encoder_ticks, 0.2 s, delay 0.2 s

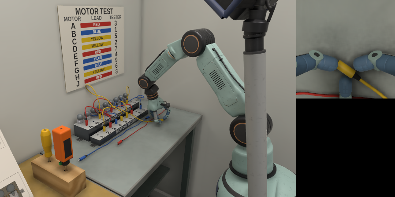R joints 12 25 98 -17 57 -48, 420 -162 4, -23 -25 -94, 64 69 -34, 24, tips 0 -20 133, 17 10 132, -17 10 132. Torso joints 136. Base. Camera -106 853 587, 48 -79 -37, -85 -53 3
2179,2336,3168,1852,2695,1507,24,0,-20,133,17,10,132,-17,10,132,136,0,0,2048

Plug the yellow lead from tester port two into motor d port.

2179,2337,3168,1851,2694,1507,15,0,-20,133,11,6,133,-11,6,133,136,0,0,2048
